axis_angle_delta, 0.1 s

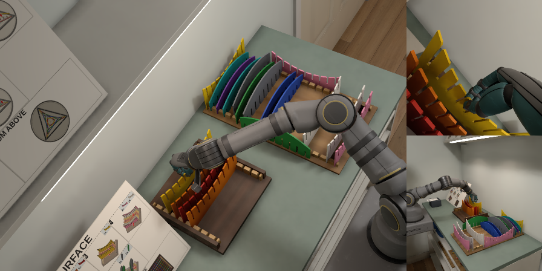R 628 114 119, 3 -7 -100, 100 5 2, 0, tips 13 33 104, 18 46 106, 4 45 104. Base. Camera 10 623 1453, 40 -40 -83, -83 -55 -14

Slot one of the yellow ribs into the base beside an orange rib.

position: 0.1 0.0 -0.5; thumb: 0.1 0.9 -0.3; index: -0.1 -0.6 -0.2; middle: 0.0 -0.4 -0.2
base: 0.0 0.0 0.0
